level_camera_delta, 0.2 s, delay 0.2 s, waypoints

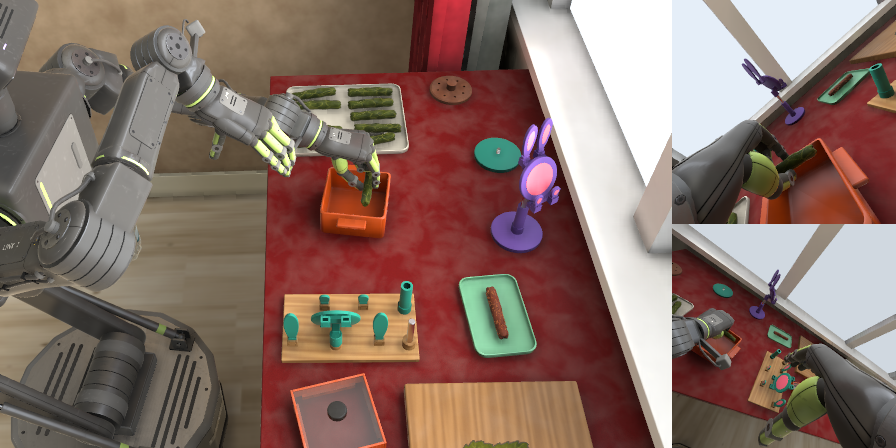R -136 819 840, 0 100 0, 99 0 -12, 96, tips 15 -12 123, 21 106 124, 4 106 125, -13 107 122, -28 104 102. L 59 1054 1003, 37 93 -5, -92 37 12, 5, tips 15 -31 124, 16 -59 125, 7 -44 64, -10 -42 58, -22 -41 53. Base. Camera 1142, 0 76 65, 100 0 0

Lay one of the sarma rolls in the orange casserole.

R500500500500500500500 L503518499500501500495t501494498i500506498m500500500r500499499l500501500 B500500500
